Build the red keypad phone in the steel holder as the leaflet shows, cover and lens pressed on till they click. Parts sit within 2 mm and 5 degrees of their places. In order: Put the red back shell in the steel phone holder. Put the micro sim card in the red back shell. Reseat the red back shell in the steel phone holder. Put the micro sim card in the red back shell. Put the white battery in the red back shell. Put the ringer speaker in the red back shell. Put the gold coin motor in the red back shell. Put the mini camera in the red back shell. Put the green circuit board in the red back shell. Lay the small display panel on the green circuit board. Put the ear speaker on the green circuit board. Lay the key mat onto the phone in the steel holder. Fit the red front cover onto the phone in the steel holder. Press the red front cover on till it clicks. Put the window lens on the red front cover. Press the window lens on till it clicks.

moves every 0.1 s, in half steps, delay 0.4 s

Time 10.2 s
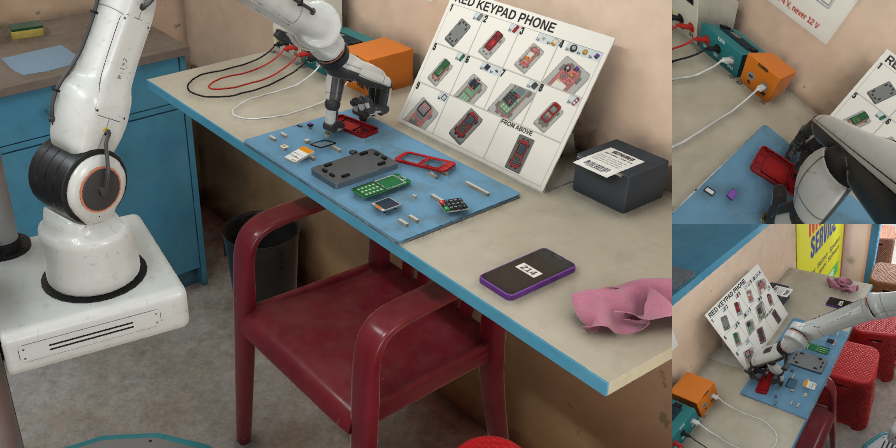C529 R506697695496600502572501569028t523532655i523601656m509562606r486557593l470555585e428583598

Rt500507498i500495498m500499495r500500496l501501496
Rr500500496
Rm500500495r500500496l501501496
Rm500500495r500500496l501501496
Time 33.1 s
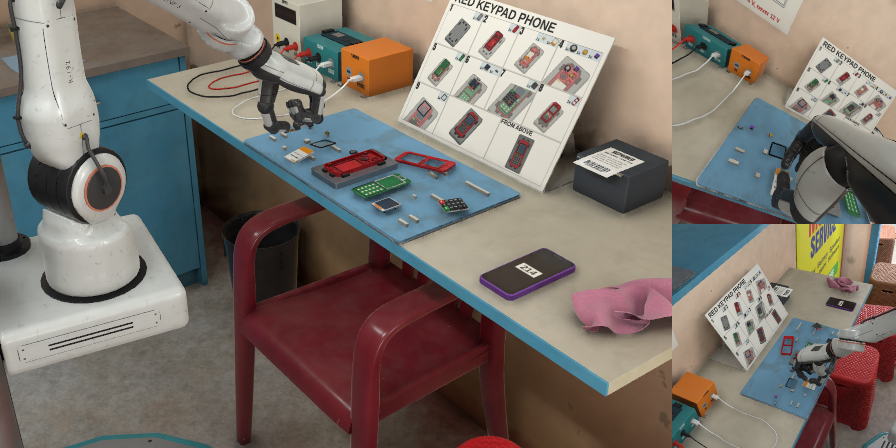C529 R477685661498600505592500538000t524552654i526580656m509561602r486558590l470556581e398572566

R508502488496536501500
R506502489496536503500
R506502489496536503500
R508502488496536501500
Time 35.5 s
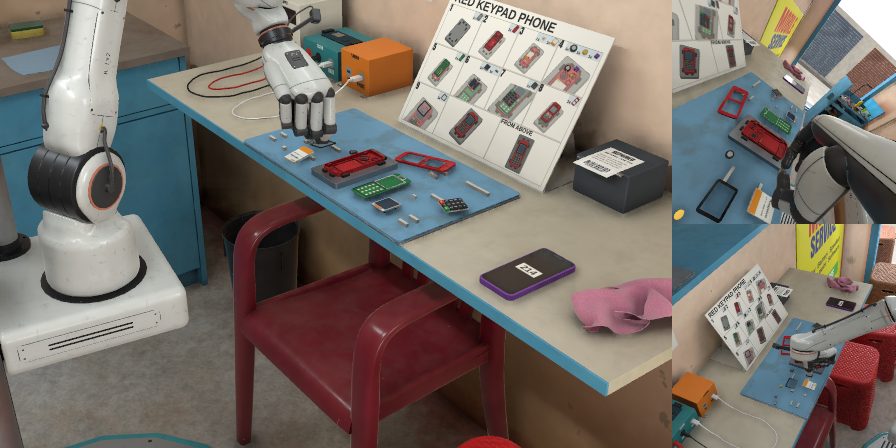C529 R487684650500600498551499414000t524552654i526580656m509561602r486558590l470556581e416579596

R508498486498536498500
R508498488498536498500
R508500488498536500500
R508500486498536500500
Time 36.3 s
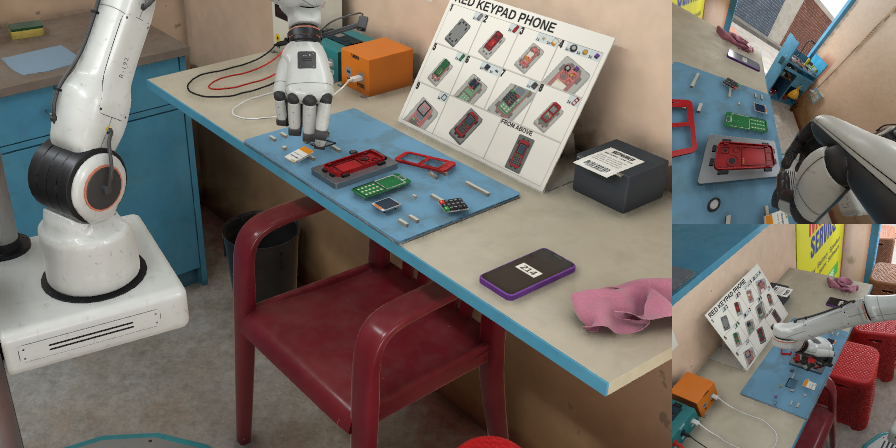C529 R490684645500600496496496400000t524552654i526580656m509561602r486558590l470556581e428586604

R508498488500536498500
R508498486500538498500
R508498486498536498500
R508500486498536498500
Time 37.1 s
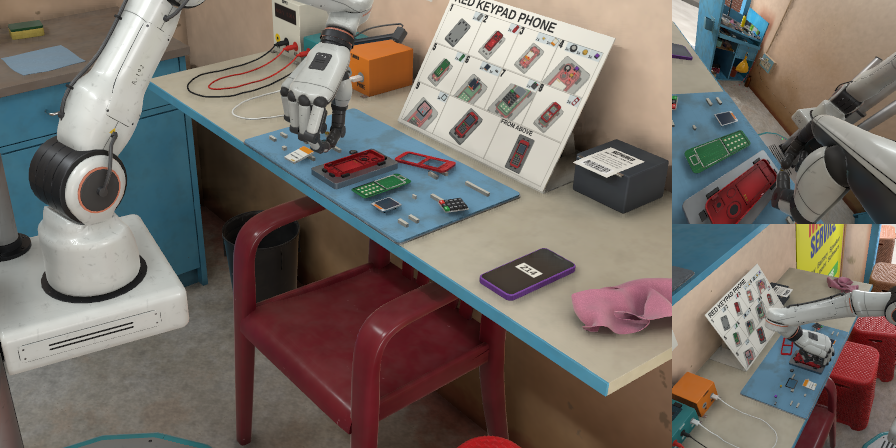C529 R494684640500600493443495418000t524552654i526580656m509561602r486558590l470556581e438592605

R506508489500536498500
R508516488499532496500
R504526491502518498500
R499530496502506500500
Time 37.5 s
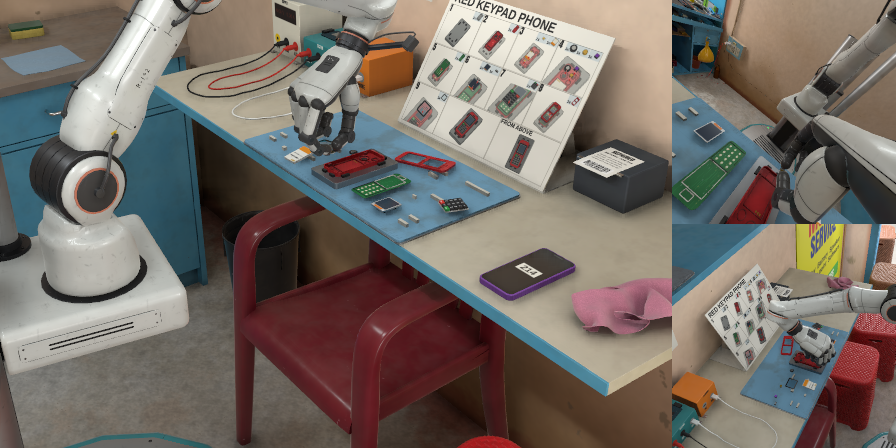C529 R496685638500600492423495437000t524552654i526580656m509561602r486558590l470556581e443594604

R498518498
hold
R500498498502500500500
R500498498
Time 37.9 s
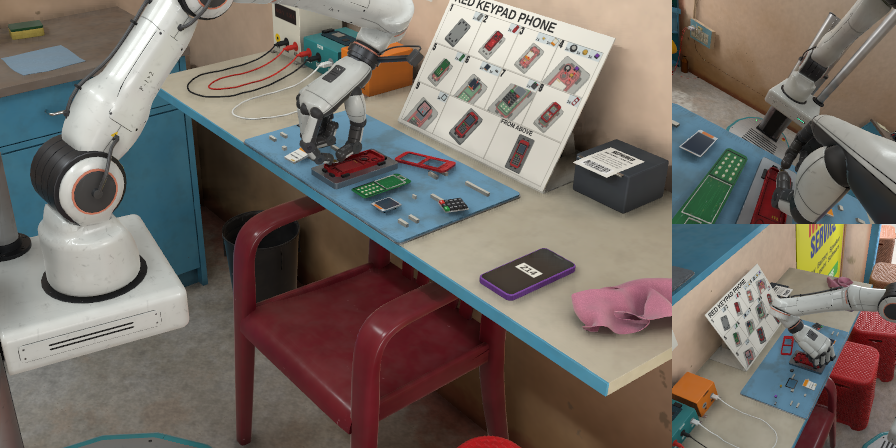C529 R497691636500600491414496450000t524552654i526580656m509561602r486558590l470556581e446595603

hold
R497500496
R497504496
hold
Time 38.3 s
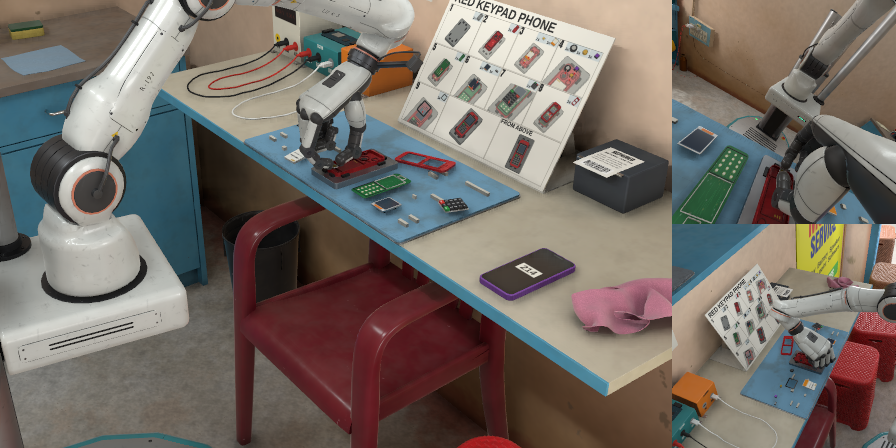C529 R497692637500600492414496450000t524552654i526580656m509561602r486558590l470556581e446595603

hold
hold
R498498498
hold
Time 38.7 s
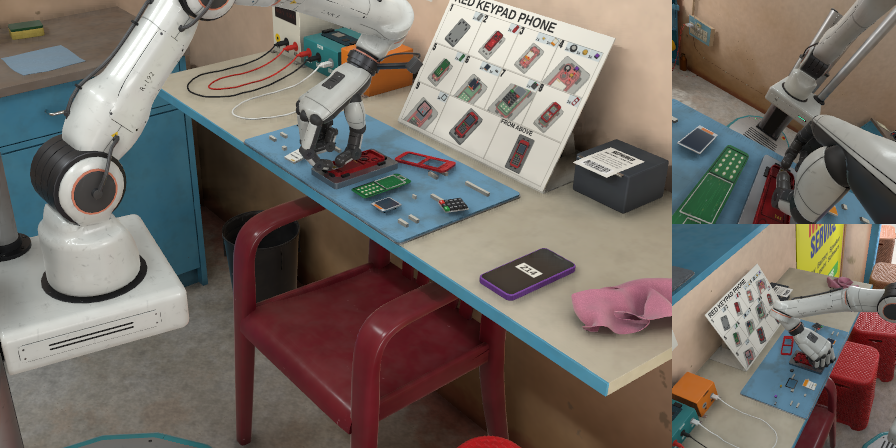C529 R497692636500600492414496450000t524552654i526580656m509561602r486558590l470556581e446595603

R498498498
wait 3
Ri500499500
Rt500499500i500501500
Rt500498500i500502500
Rt500497500i500503500
Rt500498500m500500502r500500502l500500501
Ri499502500m500500503r500500503l500500502
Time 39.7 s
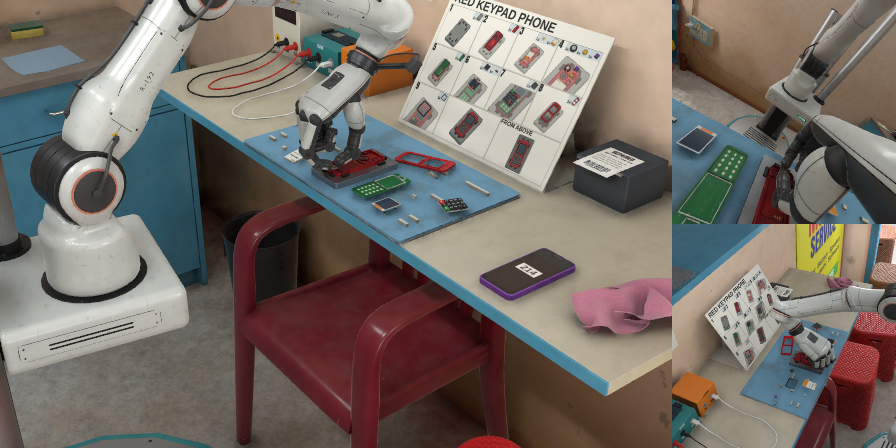C529 R496692637500600492414496450000t524552654i526580657m509561602r486558590l470556581e446595603

Rl500500503
R500494498r500499502
R500486498m500500501
R500474498
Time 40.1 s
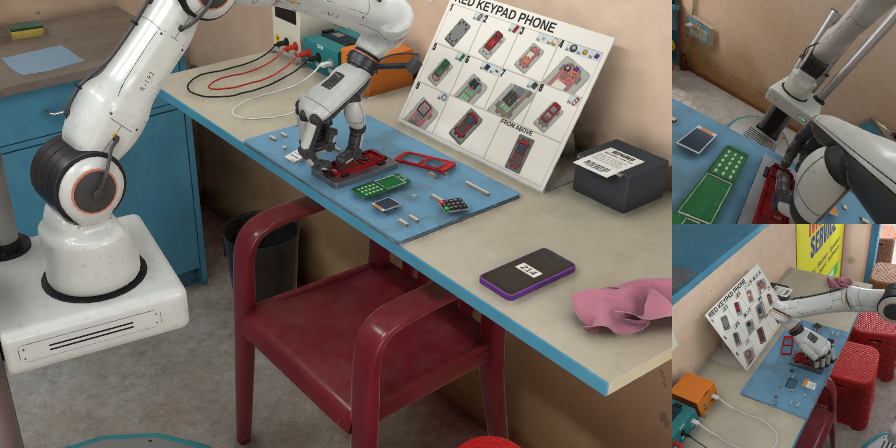C529 R496692637500600492414496450001t524550654i526583657m509561603r486558591l470556582e446595603

R500460498
R498462498
R497482496
hold
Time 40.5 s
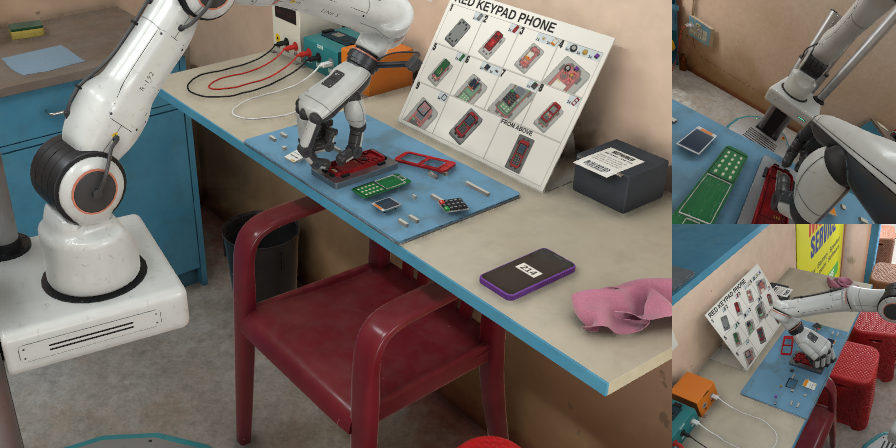C529 R496690637500600492414496450002t524549654i525584657m509561605r486557594l470556585e445594602

hold
hold
R502480500502496500500t500497500i499503500
R504464501502488502500t500491501i499508500
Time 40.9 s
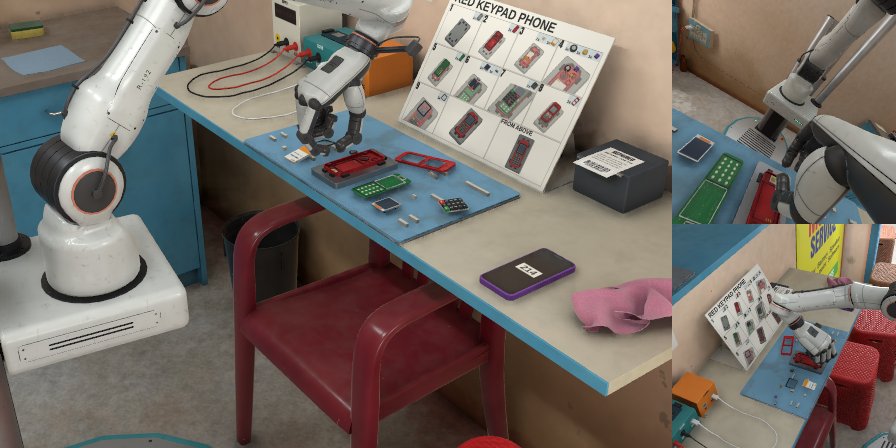C529 R496684637501600492414497450002t524549654i525584657m509561605r486557594l470556585e444593602

R507464503505478505500t500486501i499513500
R511476506507470507500t499485502i498514500
R514484508508468509500
R511490506506466509500t499496500
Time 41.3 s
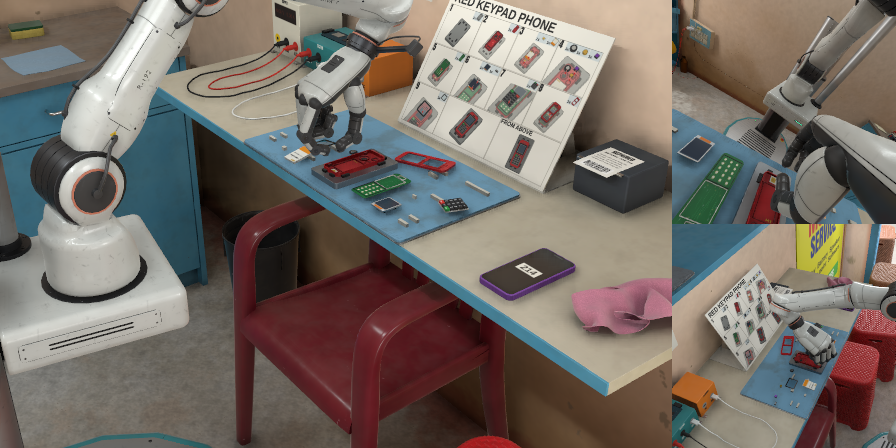C529 R497682637500600493415497448004t524548654i525586657m509561605r486557594l470556585e443593601

R511496506506466509500
R511498506506466511500
R511498506504466511500
R509498506504466511500
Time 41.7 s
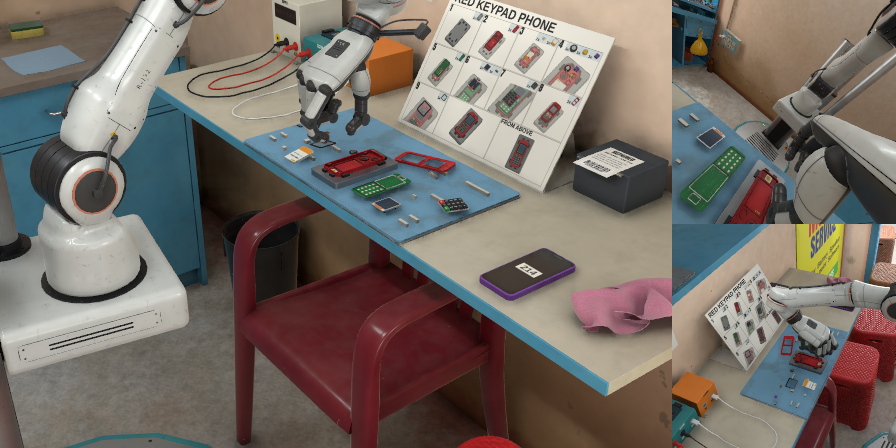C529 R499677639495600498429496430028t523532656i523601657m509561605r486557594l470556585e444594603

R507500507504468511500
R507500505504468511500
R509500504504468511500
R507500505503468514500
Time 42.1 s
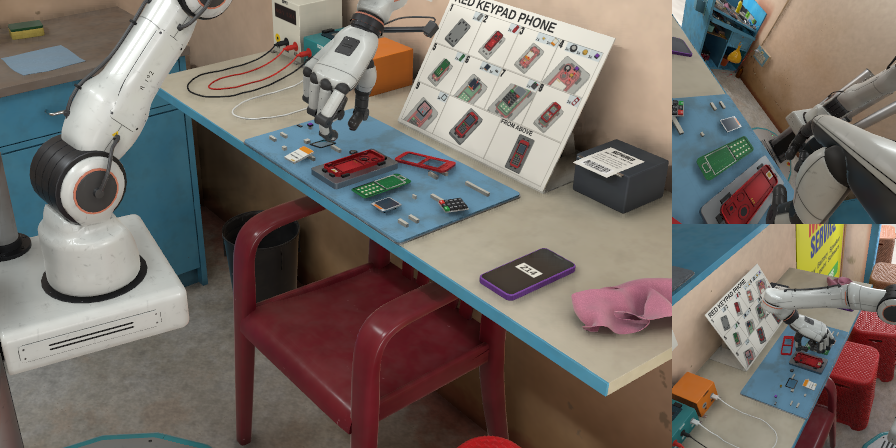C529 R501676641487599500450494413028t523532655i523602657m509561605r486557594l470556585e445596606

R507500505503466514500
R507498503503468514500
R505498503501468514500
R505500503501468516500
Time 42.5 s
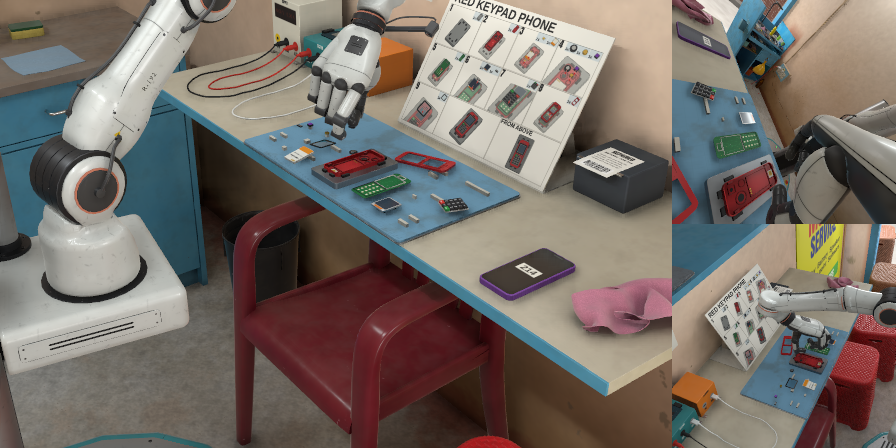C529 R503677642477597499474493404028t523532655i523602657m509561605r486557594l470556585e446599609

R505500503501468516500
R506500501499468516500
R504500501499470516500
R505500503499470516500
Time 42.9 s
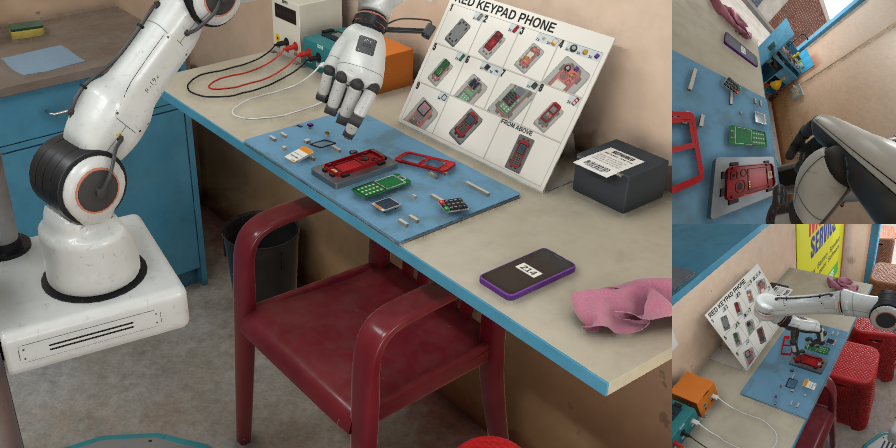C529 R504677643466594493500492400028t523532655i523602657m509561605r486557594l470556585e446601611

R506498501499470516500
R506500501498470519500
R506504501498470519500
R504510501497472517500
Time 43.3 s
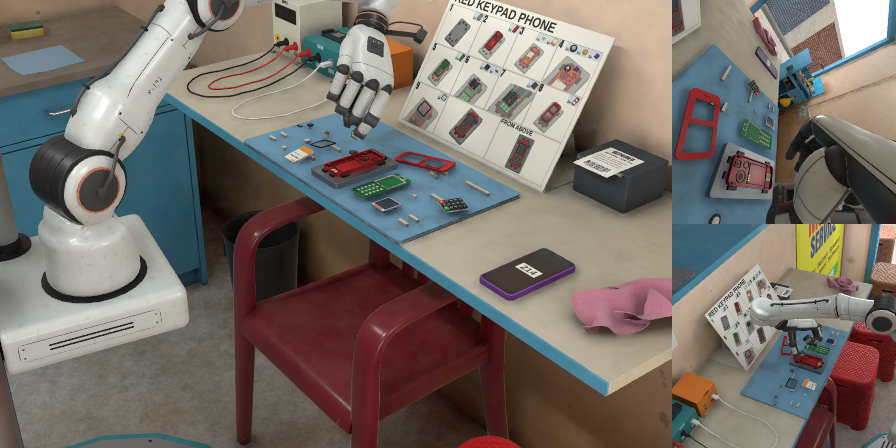C529 R504677643456588483525494403028t523532655i523602657m509561605r486557594l470556585e447604614

R502528500497476515500
R502544500498482511500
R502544500499490506500
R500532500
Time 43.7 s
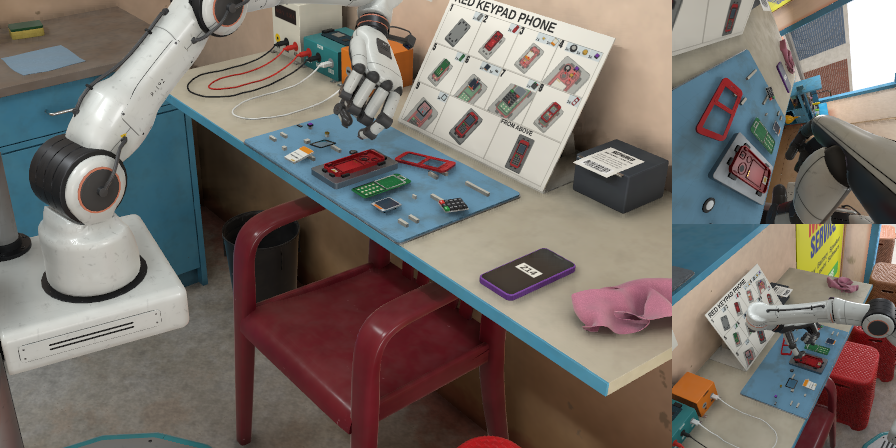C529 R506677643449581470547497412028t523532655i523602657m509561605r486557594l470556585e448607617

R500516498
hold
hold
hold
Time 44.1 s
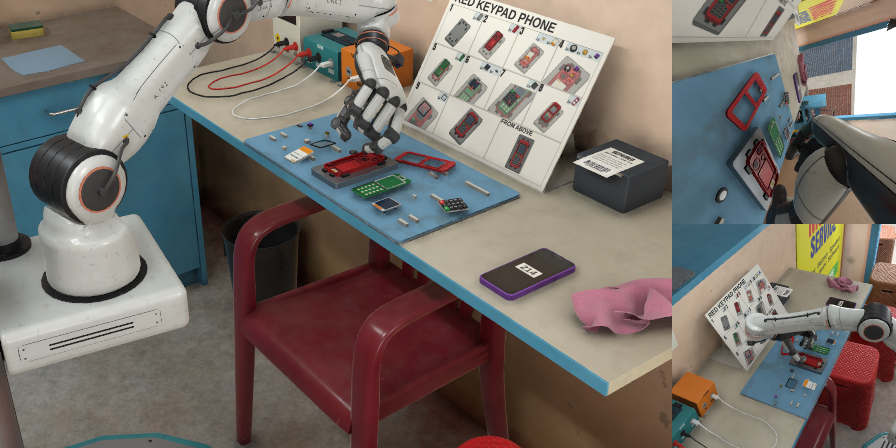C529 R506686643446575462557500418028t523532655i523602657m509561605r486557594l470556585e449611619

R500506498
R500514498500500498500
R499518496
R499514496
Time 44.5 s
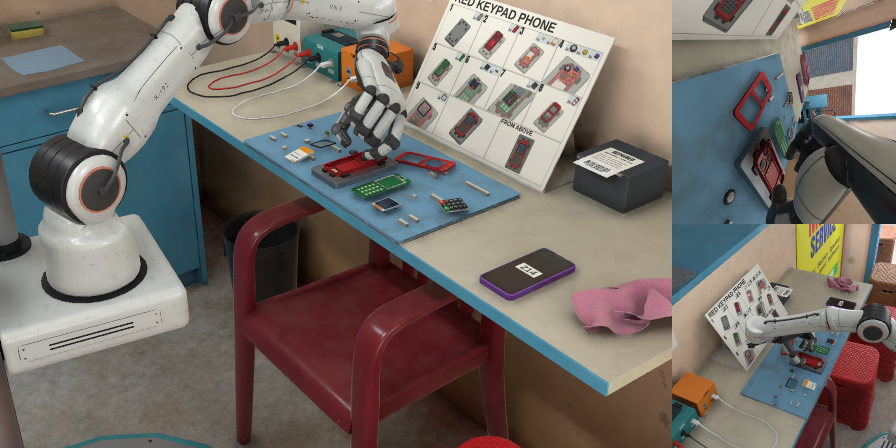C529 R506687643447576463557500418028t523532655i523602657m509561605r486557594l470556585e449611619

R500510498
R500506498
hold
hold
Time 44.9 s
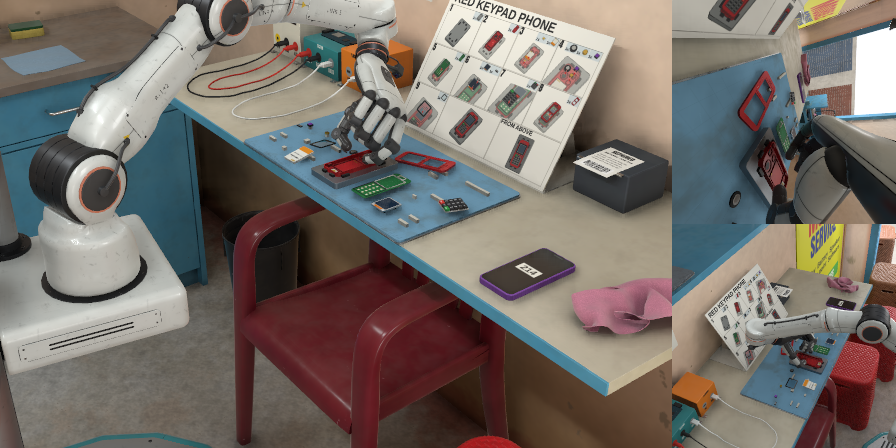C529 R506691643447576462557499418028t523532655i523602657m509561605r486557594l470556585e449612620

R500498498
Rt501507499i500497499
Rt502509499i501495499
Rt501507499
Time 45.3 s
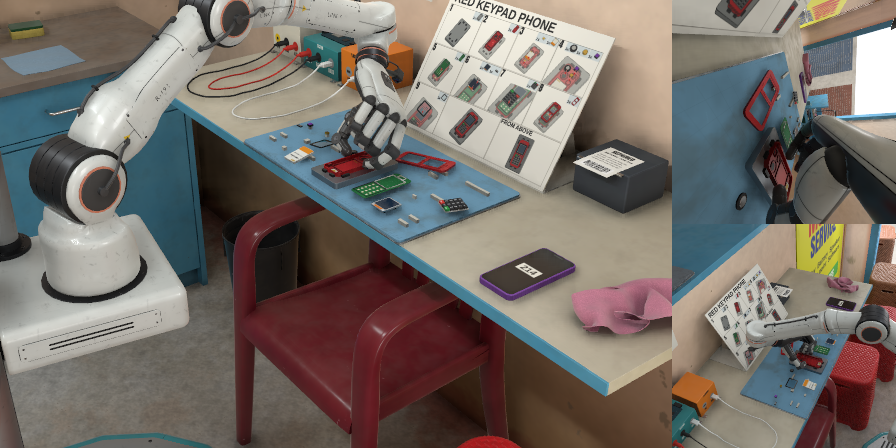C529 R506692643447576462557499418028t523532655i523602657m509561605r486557594l470556585e449612620

Rt500501499i500499500
Rt500503498i500497499m500500498r500501498l500500498
Rt501505498i501496499m500499495r500500496l501500496
Rr500500496l501501496
Ri501496499m500500495r500500496l501501496
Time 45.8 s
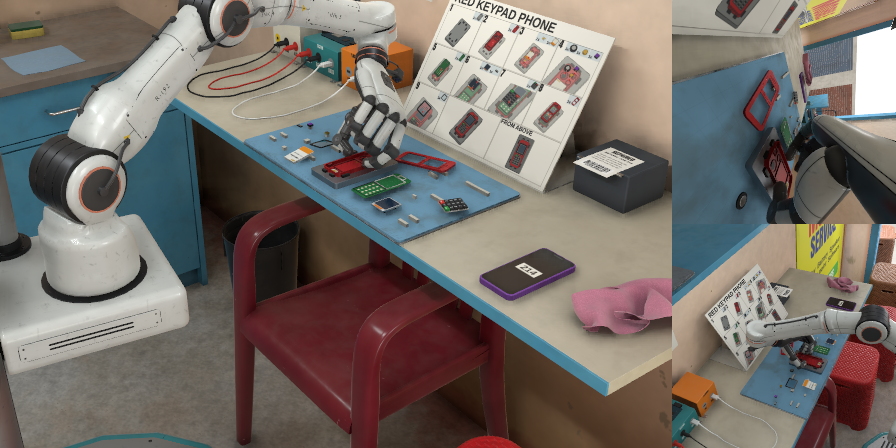C529 R506692644447576462557499418023t524536655i524600656m509561605r486557594l470556585e449612620

Rm500500495r500500496l501501496
Rm500500496r499500496
Rm500500496r499501496l500501497
Rm500500496r500501496l500501497
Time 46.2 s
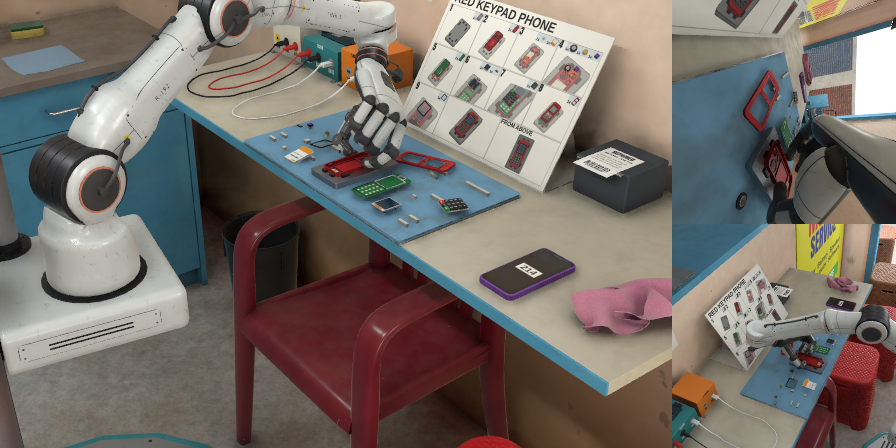C529 R506692643447576462557499418023t523536655i524599656m509560600r486557589l470556580e449612620

R499496496
R499490496m500501497r500501497l500501497
R500484498
R500480498502500498500m500502498r499502498
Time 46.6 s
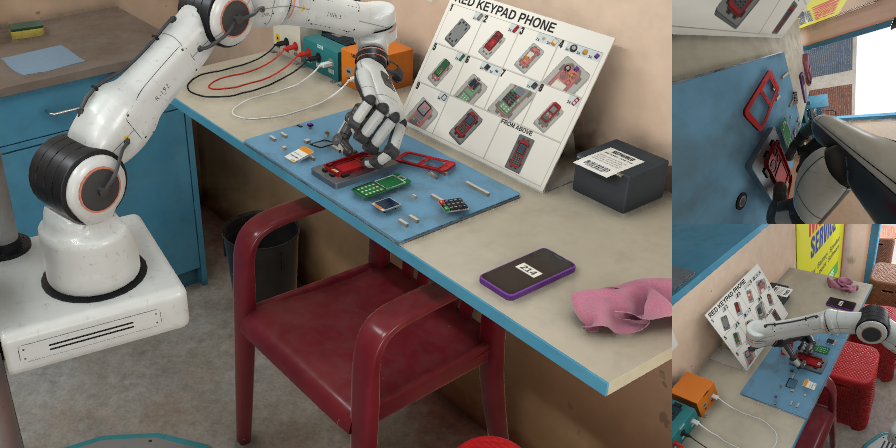C529 R506692643447576462557499418023t524536655i524599656m509561594r486557584l470558576e449612620

R499474504506492491500
R496470511513484483500t500504499i500498499m500502498r499502499
R494472520517480480500t500503499r500502499
R494478524517476480500t500502500i500498500
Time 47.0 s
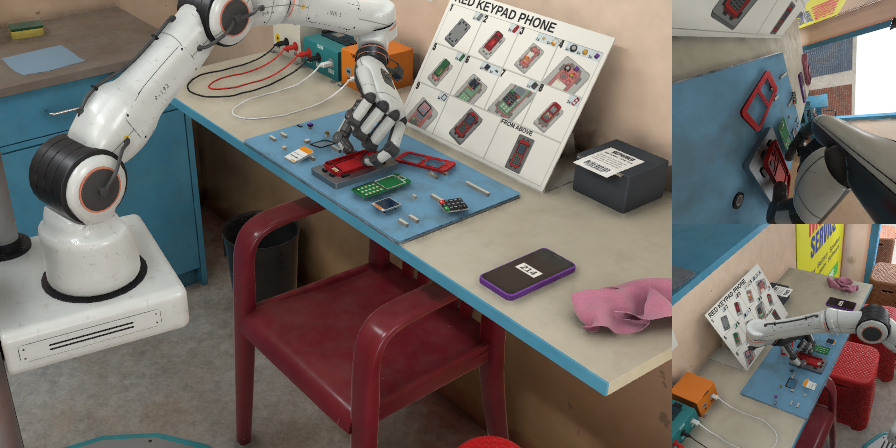C529 R506690644447576463557499418021t524537654i524597656m509562591r486558581l469559573e449611619

R497480525517474482500t500498502i500500502m499498517r500497514l501496512
R496482521517474484500t500501502i500497502
R498488513t500502501i500496501
Rt500504500i500495500
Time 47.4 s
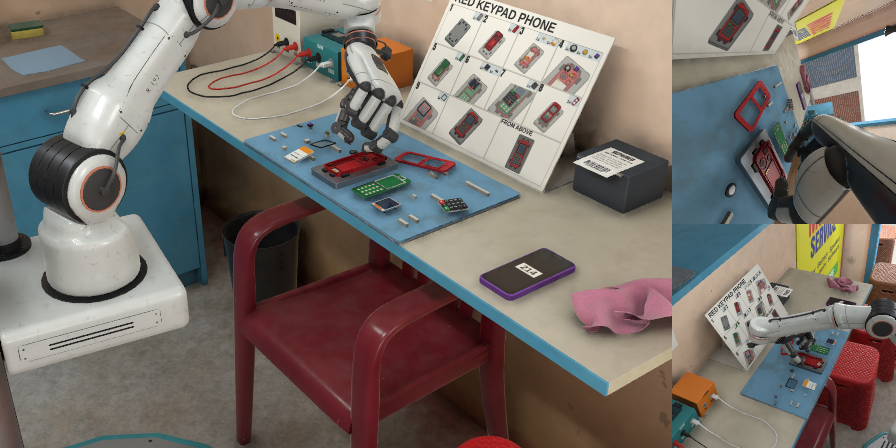C529 R506685647461585464567499426015t524542653i524594655m509564589r486561580l469559573e440599615

Rt500503500i500495500
Ri501495500
Rt500502500i501494500
Rt500503500i501494500
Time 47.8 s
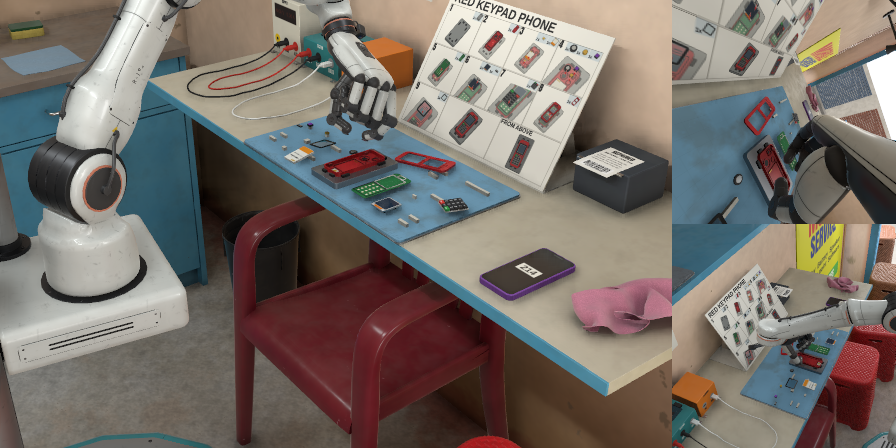C529 R507683651474591467577499436012t524543655i524591657m508562605r486557594l470555584e434593612

Rt500503500i500494500
Rt500503500i500494500
Rt500503499i500494499
Rt500504499i501494499
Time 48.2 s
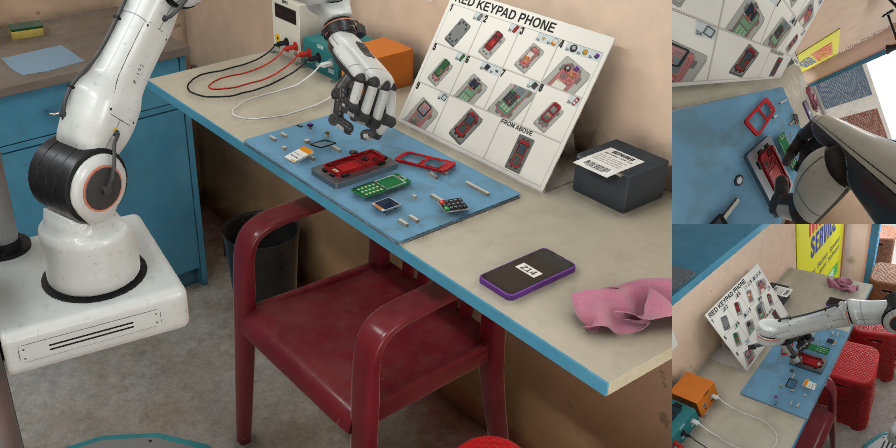C529 R507683651474591467577499436006t524546655i525586657m508562605r486557594l470555585e434593612

Rt500504500i501494500
Rt500504501i501495500
R500498498502494502500t500496500i499508499
R499500496505482507500t500489500i498515499
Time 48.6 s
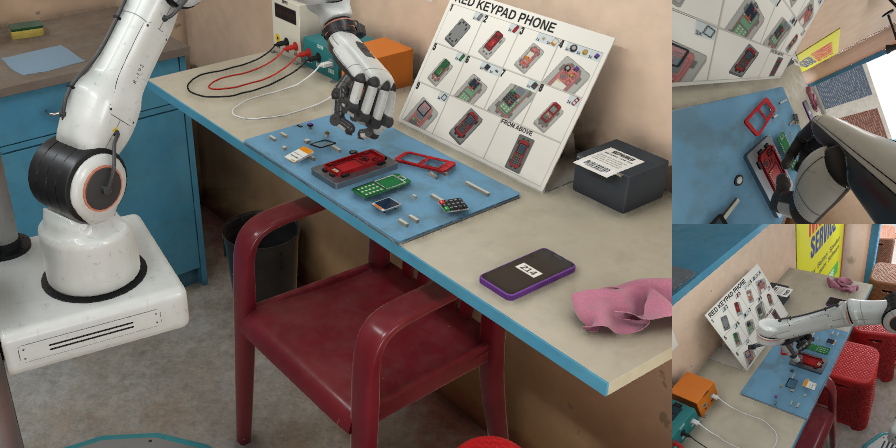C529 R507683651474591467577499436000t524550655i526579657m509562605r486557594l470555585e434593612

R499500494511472512500t500484500i498519500
R501500496513468514500t499484500i498518500
R501498496513468514500t499489500i499512500
R501498496513466512500i498506500
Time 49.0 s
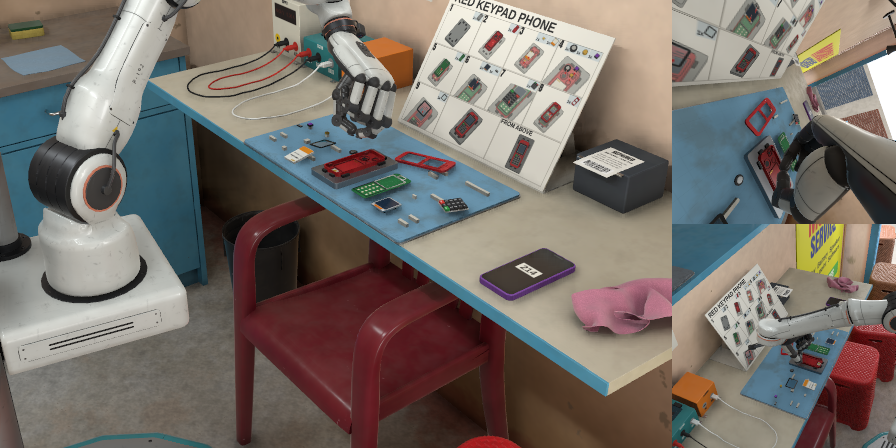C529 R507683651473591467579501439000t524551655i526580656m508562606r486557594l470555585e433592610

R501498494513468512500
R499500494513468512500
R501500496514468511500
R501498496515468513500
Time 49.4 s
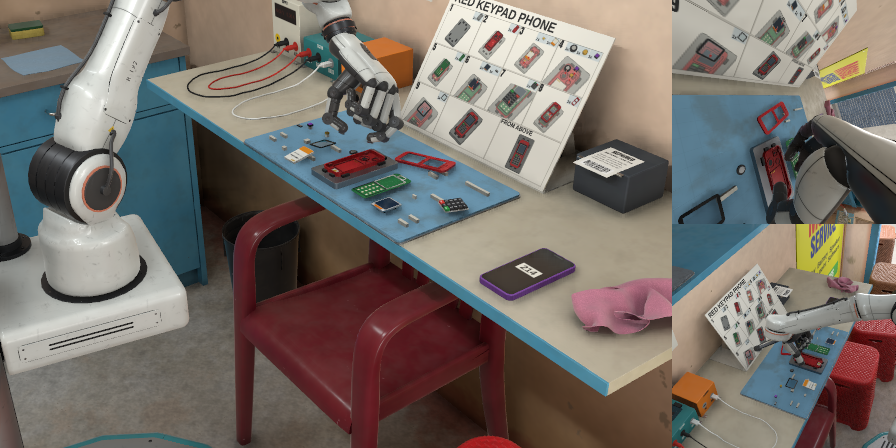C529 R507683651471590467591515460027t523533655i524601657m508562606r486557594l470555585e430587604

R501498494515470513500
R501498494514470511500
R501498494514468511500
R501498494514468511500
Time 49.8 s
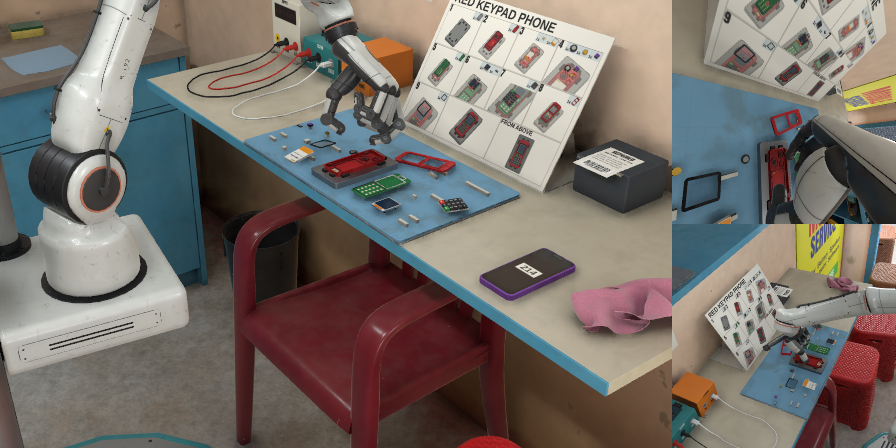C529 R508684650470590467595527486028t523532655i523602657m508562606r486557594l470555585e428583598

R501498496515468513500
R501498496515470513500
R501498494515470513500
R501498494514470511500
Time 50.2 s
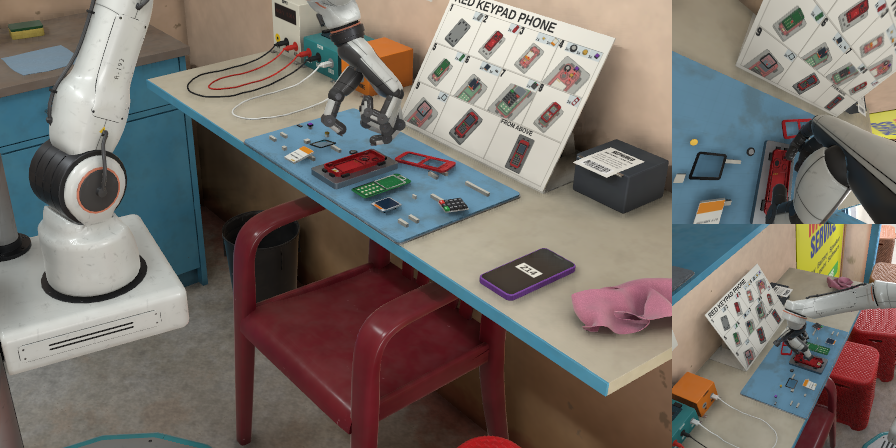C529 R508684649469589468592537513028t523532655i523602657m508562606r486557594l470555585e427581593

R501498494514470511500
R501498494515470513500
R501498494515468513500
R501498494515470513500
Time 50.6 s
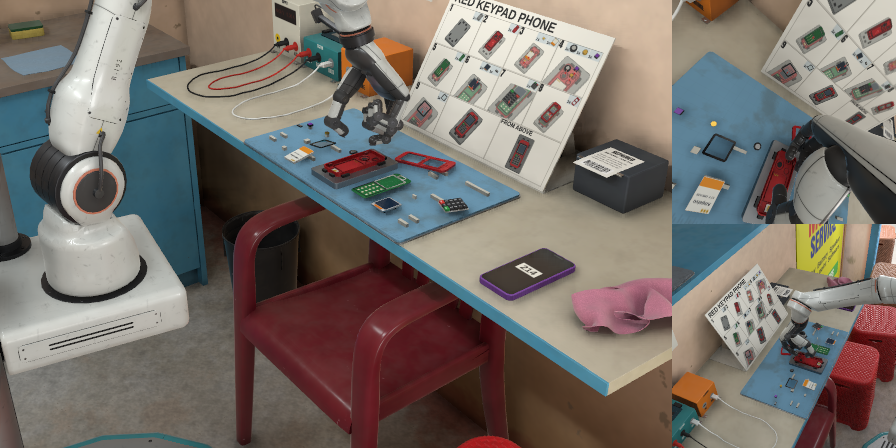C529 R508684649467589469581544538028t523532655i523602657m508562606r486557594l470555585e428580590

R501496494515470513500
R501498496515470513500
R501500496515470513500
R501498494515470513500
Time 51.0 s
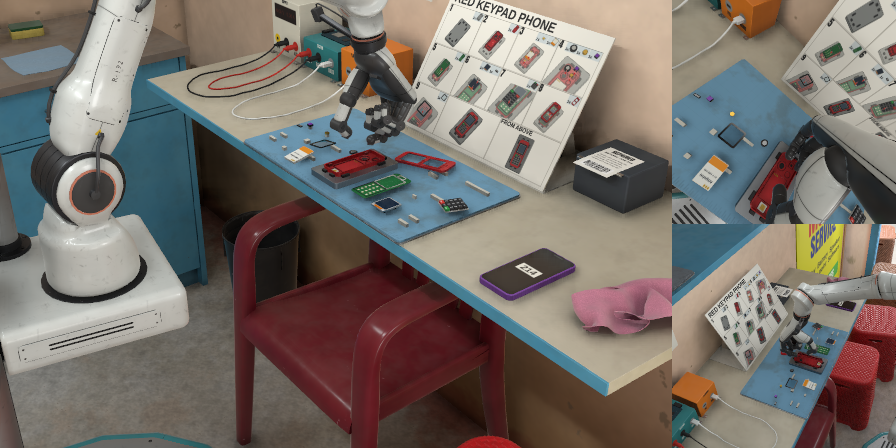C529 R508685648466589469564546561028t523532655i523602657m508562606r486557594l470555585e432581588

R499498494515470515500
R501498496515470515500
R501500496513470514500
R501500494513470514500
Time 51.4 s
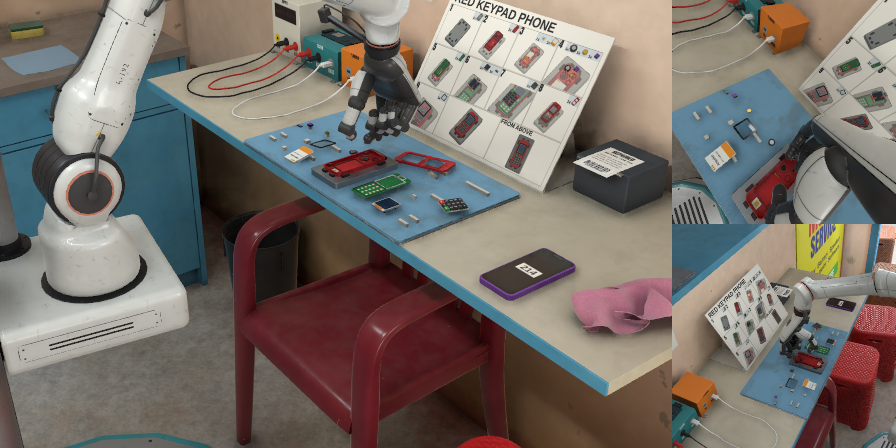C529 R509684648465589470543544579028t523532655i523602657m508562606r486557594l470555585e437584588

R499500494515470513500
R501500494515470513500
R501498496515470513500
R501500496515468513500
